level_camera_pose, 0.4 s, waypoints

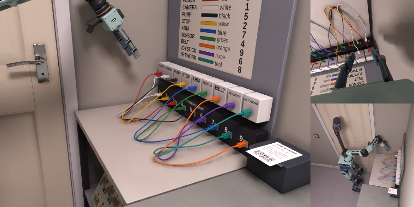R -92 157 1082, 52 81 26, -45 0 89, 60. Base. Camera 405, 0 33 94, 100 -1 0
R477539520552581526455500589060 B500500500

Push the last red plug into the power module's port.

done
